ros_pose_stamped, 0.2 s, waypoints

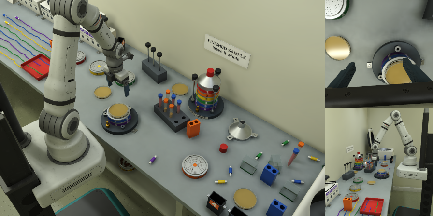R 405 177 129, 0 0 -100, 21 -98 0, 100. Base. Camera -146 -852 1203, 43 54 -72, 79 -62 0
pose: {position: {x: 0.4054, y: 0.1772, z: 0.1289}, orientation: {x: 0.994, y: 0.105, z: 0.001, w: 0.001}}
gripper: {position: 0.1000}
base: {forward: 0.0000, left: 0.0000, turn_left: 0.000}

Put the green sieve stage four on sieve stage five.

pose: {position: {x: 0.4445, y: 0.2317, z: 0.1267}, orientation: {x: 0.994, y: 0.114, z: 0.004, w: -0.002}}
gripper: {position: 0.1100}
